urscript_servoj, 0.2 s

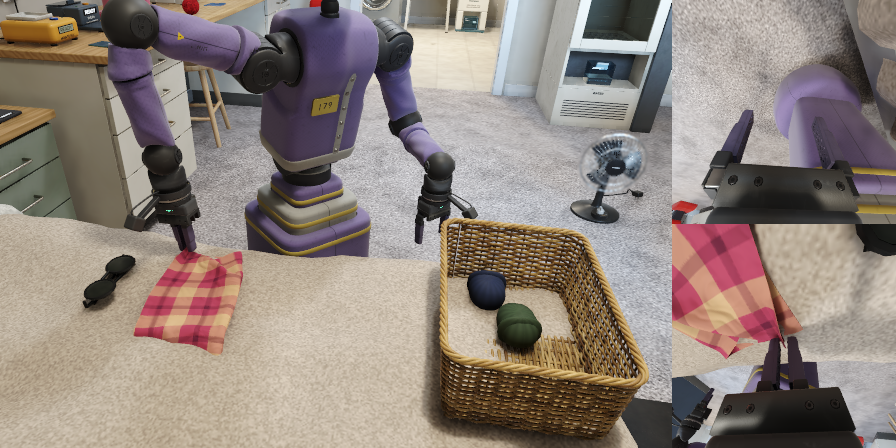R joints 1 119 -72 128 140 8 13, 139 -357 608, 12 8 -99, -81 -57 -14, 8. L joints -3 29 -14 115 22 -90 23, 251 194 504, 0 0 -100, 0 -100 0, 68. Torso joints 138. Camera 978 -605 1148, -70 50 -51, 57 82 2
servoj([0.0125, 2.0836, -1.2621, 2.2399, 2.4434, 0.1451, 0.2329]) # right
rq_move(224) # right
servoj([-0.0515, 0.5063, -0.2373, 2.0157, 0.3907, -1.5732, 0.4056]) # left
rq_move(0) # left
set_torso([0.138])

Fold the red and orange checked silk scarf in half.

rq_move(253) # right
